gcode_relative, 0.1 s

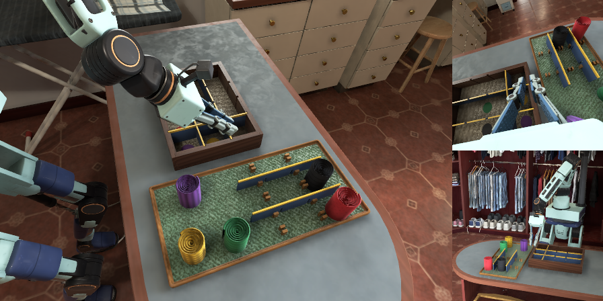R 600 -4 125, 66 11 -74, 16 -99 -1, 14. Base. Camera 507 -398 567, 14 58 -80, 98 -19 3

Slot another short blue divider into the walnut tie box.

G91 G1 X10.5 Y-18.4 Z-1.0 A-0.2 B0.2 C0.1 S14.0
